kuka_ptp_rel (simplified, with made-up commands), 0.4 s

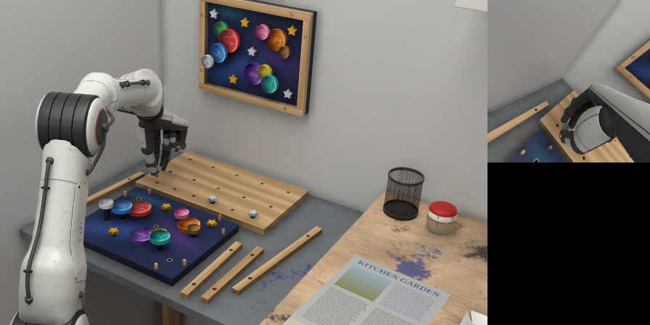R joints -26 23 85 -19 41 2, 702 313 86, 0 0 -100, 95 30 0, 12, tips 22 51 176, 34 84 178, 9 84 178, -14 61 80, -31 60 72. Torso joints 340. Base. Camera -470 -688 886, 75 47 -46, 55 -84 3

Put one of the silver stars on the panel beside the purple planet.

PTP_REL {A1 -2.95, A2 -5.51, A3 6.10, A4 -17.74, A5 6.20, A6 26.08}
GRIP(0.0)
